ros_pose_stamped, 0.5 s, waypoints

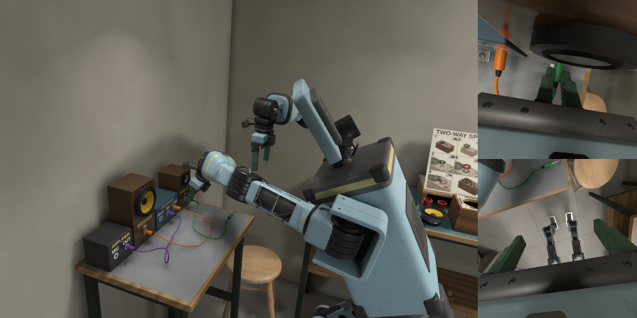R 427 -47 272, 0 0 -100, 0 -100 0, 110. L 721 -18 55, 46 2 -89, 6 -100 0, 13. Camera 17 1095 742, 38 -86 -36, -90 -42 6
right_pose: {position: {x: 0.4269, y: -0.0468, z: 0.2721}, orientation: {x: -1.000, y: 0.000, z: -0.002, w: 0.000}}
right_gripper: {position: 0.1100}
left_pose: {position: {x: 0.7206, y: -0.0180, z: 0.0545}, orientation: {x: -0.971, y: -0.028, z: -0.239, w: 0.005}}
left_gripper: {position: 0.0128}

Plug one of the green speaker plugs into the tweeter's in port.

right_pose: {position: {x: 0.4299, y: -0.0473, z: 0.2710}, orientation: {x: -1.000, y: 0.000, z: 0.000, w: 0.001}}
left_pose: {position: {x: 0.7251, y: -0.0177, z: 0.0547}, orientation: {x: -0.968, y: -0.027, z: -0.250, w: 0.003}}
left_gripper: {position: 0.0000}
